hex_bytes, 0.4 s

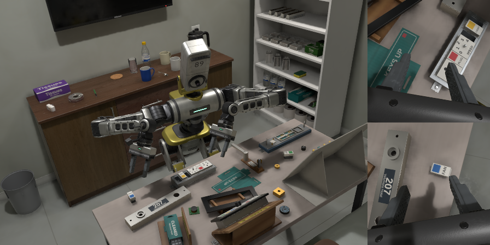R -280 948 1171, -28 85 -45, -84 1 54, 61. L 69 954 1285, -36 80 -47, -79 0 62, 55. Base. Camera 1084, -4 52 85, 100 9 0

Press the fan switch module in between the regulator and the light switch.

86A8BFA2C650743AF97225015045E09397E263A80A800800800
